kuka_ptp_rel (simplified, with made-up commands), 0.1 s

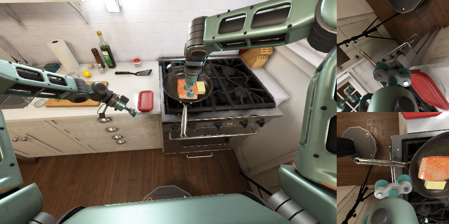R joints 137 12 45 96 52 -42 70, 540 -130 1159, 0 0 -100, 99 17 0, 40. L joints 125 24 14 101 -22 -40 -52, 520 144 1045, -15 -70 -70, 78 35 -52, 40. Torso joints 759. Camera 125 -5 1553, 61 -5 -79, -7 -100 0

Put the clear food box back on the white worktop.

L: PTP_REL {A1 0.70, A2 -2.62, A3 -0.79, A4 -1.20, A5 1.19, A6 0.75, A7 -1.57}
